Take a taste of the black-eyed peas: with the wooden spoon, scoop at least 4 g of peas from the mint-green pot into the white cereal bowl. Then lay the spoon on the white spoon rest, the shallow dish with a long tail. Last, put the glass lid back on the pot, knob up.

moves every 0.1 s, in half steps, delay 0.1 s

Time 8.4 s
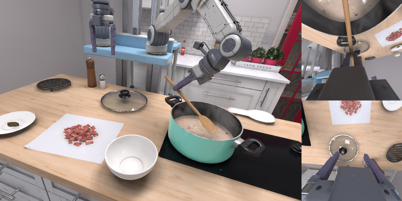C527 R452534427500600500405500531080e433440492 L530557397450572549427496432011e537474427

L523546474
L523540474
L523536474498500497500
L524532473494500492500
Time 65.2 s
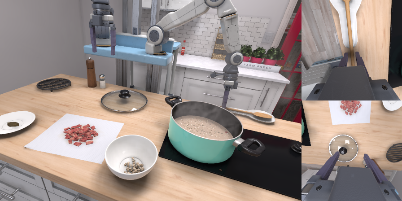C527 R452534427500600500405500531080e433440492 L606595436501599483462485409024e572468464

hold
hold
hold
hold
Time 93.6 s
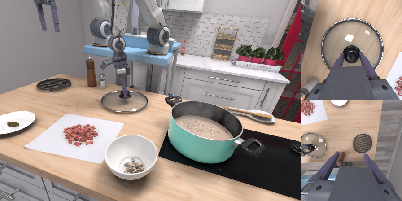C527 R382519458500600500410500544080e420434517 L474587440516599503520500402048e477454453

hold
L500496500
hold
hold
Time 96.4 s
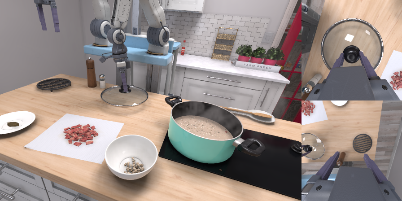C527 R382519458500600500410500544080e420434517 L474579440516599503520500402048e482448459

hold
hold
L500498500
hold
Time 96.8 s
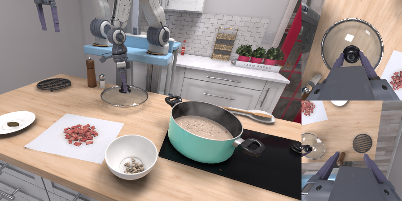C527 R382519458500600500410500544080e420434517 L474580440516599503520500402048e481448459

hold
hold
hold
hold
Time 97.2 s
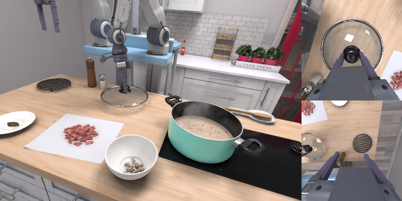C527 R382519458500600500410500544080e420434517 L474580440516599503520500402048e481448458

hold
hold
hold
hold
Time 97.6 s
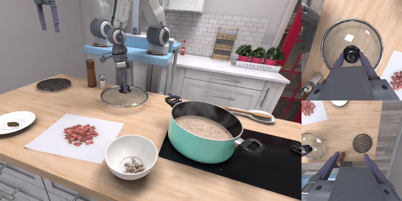C527 R382519458500600500410500544080e420434517 L474580440516599503520500402048e481448458

hold
hold
hold
hold
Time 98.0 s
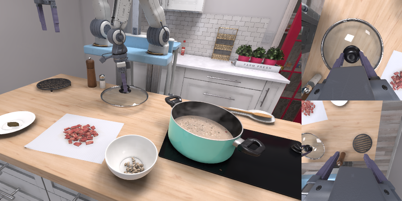C527 R382519458500600500410500544080e420434517 L474580440516599503520500402048e481448458

hold
hold
hold
hold
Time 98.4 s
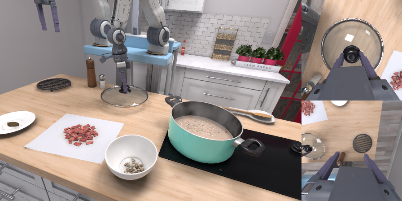C527 R382519458500600500410500544080e420434517 L474580440516599503520500402048e481448458

hold
hold
hold
hold
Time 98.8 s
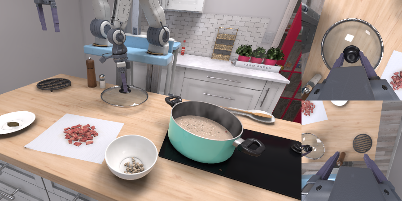C527 R382519458500600500410500544080e420434517 L474580440516599503520500402048e481448458

hold
hold
hold
hold
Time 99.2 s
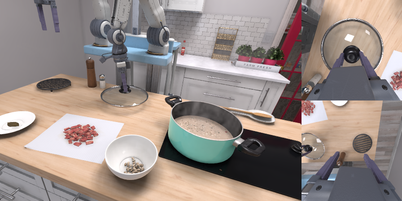C527 R382519458500600500410500544080e420434517 L474580440516599503520500402048e481448458

hold
hold
hold
hold
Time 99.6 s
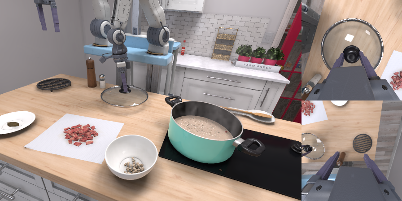C527 R382519458500600500410500544080e420434517 L474580440516599503520500402048e481448458

hold
hold
hold
hold
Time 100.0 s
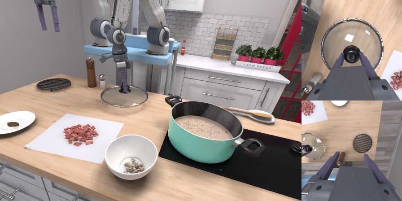C527 R382519458500600500410500544080e420434517 L474580440516599503520500402048e481448458

hold
hold
hold
hold
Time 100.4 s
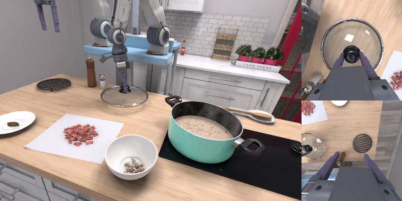C527 R382519458500600500410500544080e420434517 L474580440516599503520500402048e481448458

hold
hold
hold
hold
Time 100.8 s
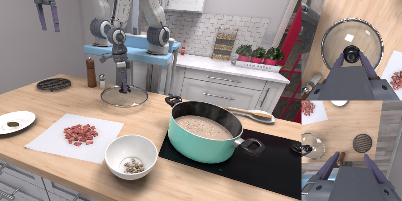C527 R382519458500600500410500544080e420434517 L474580440516599503520500402048e481448458

hold
L502470499
L508442494
L524414479
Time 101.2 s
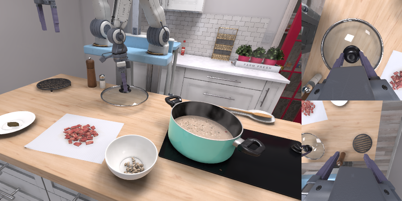C527 R382519458500600500410500544080e420434517 L474578440516599503520500402048e482448459

L543402464
L560400447
L571402438
L582414430
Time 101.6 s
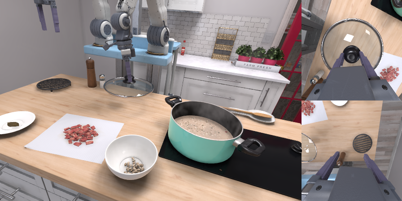C527 R382519458500600500410500544080e420434517 L481562434516599504520500402048e493441467

L589426422
L596446416
L600464413
L603480411
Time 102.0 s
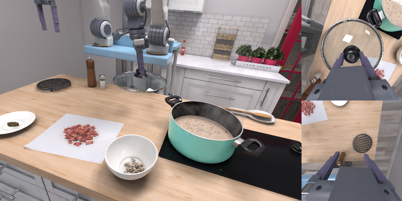C527 R382519458500600500410500544080e420434517 L496551421515599504520500402048e503438470

L603490408
L605496407
L606498405
L607500407
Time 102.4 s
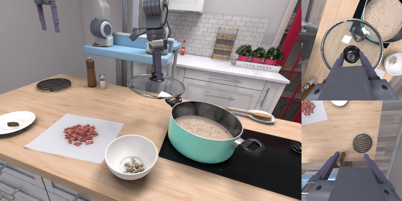C527 R382519458500600500410500544080e420434517 L513549406515599504520501402048e508440462

L606500405
L605500407
L605498407
L606498408
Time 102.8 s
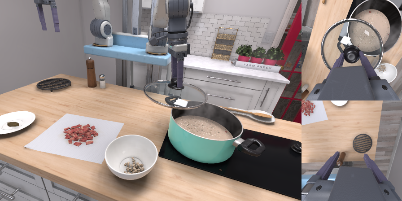C527 R382519458500600500410500544080e420434517 L531549390515599504520501402048e515446451

L604498409
L596500416
L584502426
L559510445
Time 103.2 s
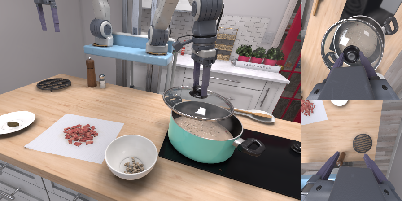C527 R382519458500600500410500544080e420434517 L548549376515599504520501402048e523455440

L535520467
L514518486
hold
L500500500
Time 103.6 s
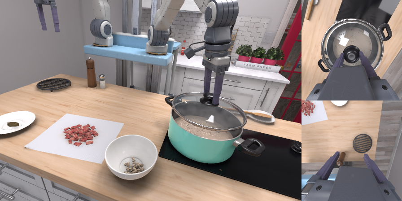C527 R382519458500600500410500544080e420434517 L555553370516599503520500402048e528462434

hold
hold
hold
hold
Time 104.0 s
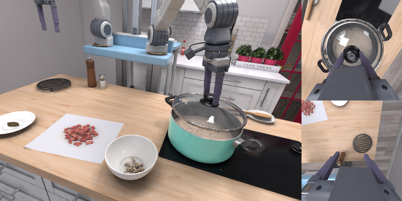C527 R382519458500600500410500544080e420434517 L555553370516599503520500402048e528462434

L498496501
hold
hold
hold
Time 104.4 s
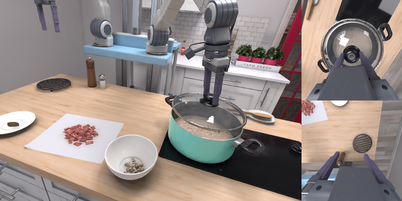C527 R382519458500600500410500544080e420434517 L555553370516599503520500402048e528462434

hold
hold
hold
hold
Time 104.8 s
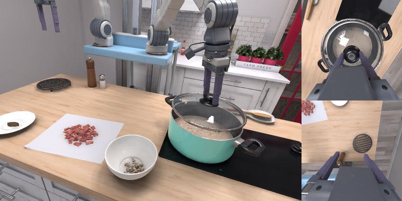C527 R382519458500600500410500544080e420434517 L555553370516599503520500402048e528462434

hold
hold
hold
hold
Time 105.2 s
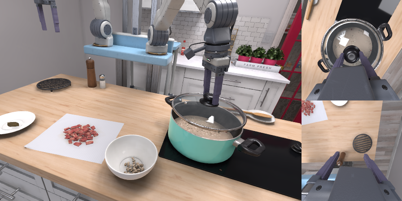C527 R382519458500600500410500544080e420434517 L555553370516599503520500402048e528462434

hold
hold
hold
hold
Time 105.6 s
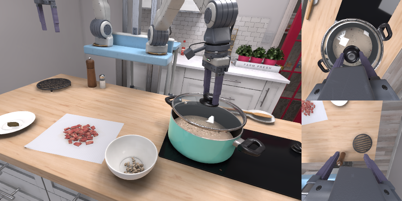C527 R382519458500600500410500544080e420434517 L555553370516599503520500402048e528462434

hold
hold
hold
hold
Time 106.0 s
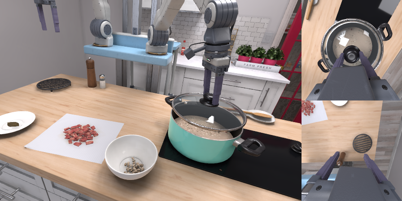C527 R382519458500600500410500544080e420434517 L555553370516599503520500402048e528462434

hold
hold
hold
hold
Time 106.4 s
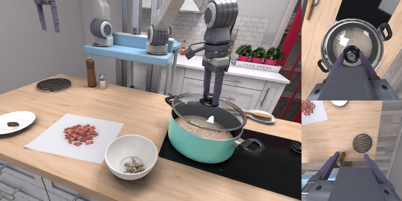C527 R382519458500600500410500544080e420434517 L555553370516599503520500402048e528462434

hold
hold
hold
hold
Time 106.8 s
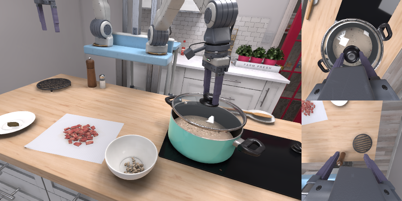C527 R382519458500600500410500544080e420434517 L555553370516599503520500402048e528462434

hold
hold
hold
hold
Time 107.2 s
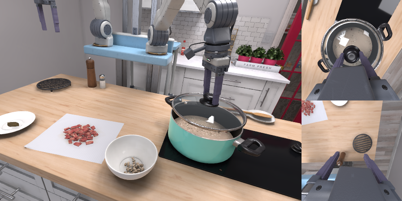C527 R382519458500600500410500544080e420434517 L555553370516599503520500402048e528462434

hold
hold
L500506500
L500518500
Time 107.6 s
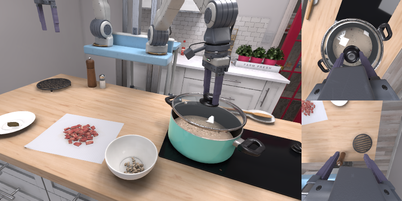C527 R382519458500600500410500544080e420434517 L555553370516599503520500402048e528462434

L500524500
L500522500
L500516500
L500514500
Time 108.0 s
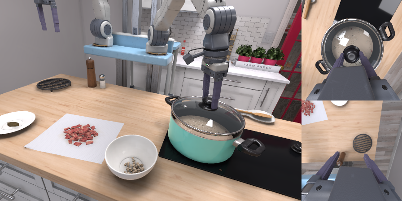C527 R382519458500600500410500544080e420434517 L555557370516599503520500402048e528464432

L500514500
L500514500
hold
L500504500
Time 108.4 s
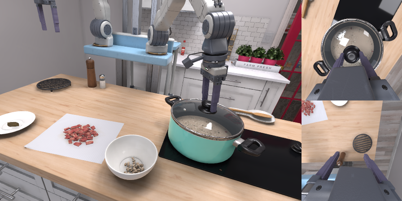C527 R382519458500600500410500544080e420434517 L555560370516599503520500402048e528464432

hold
hold
hold
hold
